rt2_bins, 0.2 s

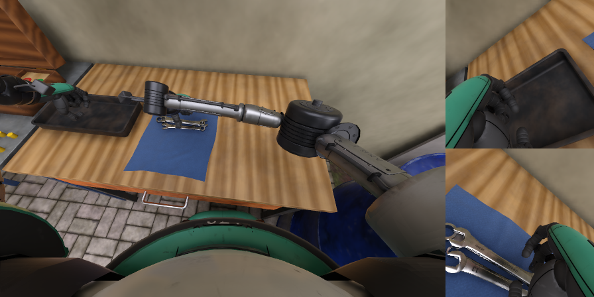R 489 149 848, 1 0 -100, 99 -16 1, 21, tips 17 22 107, 17 72 108, 7 43 74, -10 41 66, -22 40 59. L 474 469 899, 0 0 -100, -100 0 0, 11, tips 17 -28 107, 18 -66 108, 7 -43 74, -10 -41 66, -22 -39 59. Base. Head 0 54. Camera 121 0 1284, 48 0 -88, 0 -100 0

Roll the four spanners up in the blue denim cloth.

0 130 119 134 128 128 134 181 127 127 128 128 128 128 128 128 128 128 128 128 128 128 128 128 128 128 128 128 128 226 128 128 128 128 128 128 128 128 128 128 128 128 128 128 128 128 128 128 128 128
